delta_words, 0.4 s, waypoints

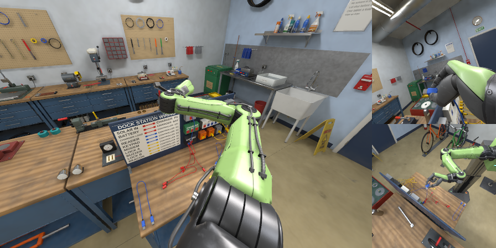R -21 228 646, -16 40 90, 82 -45 35, 2, tips 12 36 123, 17 60 125, 7 45 63, -10 43 56. Base. Head -60 36. Camera 816, 0 58 81, 100 0 0

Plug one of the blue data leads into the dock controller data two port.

R left 1 tipaway 0 close 2t505522491i503477489m500500500r500500501 B500500500
